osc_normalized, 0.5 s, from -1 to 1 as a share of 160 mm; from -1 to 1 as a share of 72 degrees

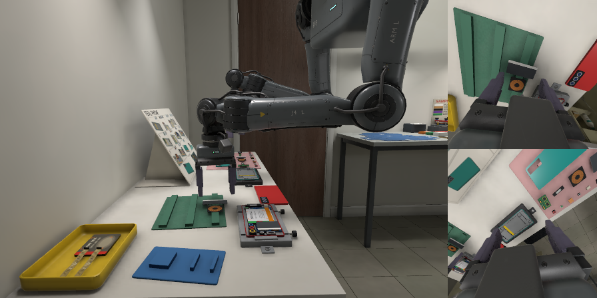R 330 -251 163, 0 -1 -100, -50 -87 1, 94. L 402 106 50, 0 1 -100, -99 -13 0, 75. Base. Camera 377 775 273, 0 -99 -17, -100 0 -3

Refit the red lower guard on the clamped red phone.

[0.000, 0.000, 0.000, 0.000, 0.000, 0.000, -1.00, 0.040, -0.054, -0.088, -0.003, -0.002, -0.066, -0.59, 0.000, 0.000, 0.000]
